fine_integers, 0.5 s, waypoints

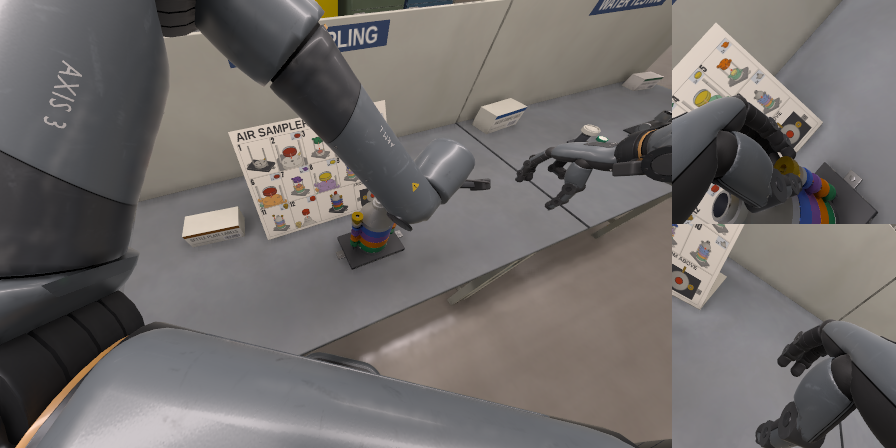R 541 -343 237, 1 0 -100, 93 37 1, 65, tips 17 6 123, 27 88 125, 6 88 125, -13 41 67. L 506 -67 170, 0 1 -100, -96 -29 -1, 16, tips 18 -30 123, 25 -62 124, 6 -63 124, -13 -40 59. Base. Camera 122 14 584, 57 12 -81, 20 -98 0
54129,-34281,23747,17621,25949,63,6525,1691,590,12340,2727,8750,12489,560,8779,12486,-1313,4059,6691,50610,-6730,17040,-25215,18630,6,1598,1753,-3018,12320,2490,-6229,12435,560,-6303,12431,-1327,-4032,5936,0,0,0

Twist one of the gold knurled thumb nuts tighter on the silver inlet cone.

54127,-34316,23761,17508,26023,75,6632,1664,629,12354,2767,8762,12490,560,8794,12488,-1334,4058,6620,50674,-6649,17077,-21400,22931,-29,155,2146,-6634,10660,2294,-4323,11692,560,-4572,11592,-1331,-4170,5747,-3,0,-4
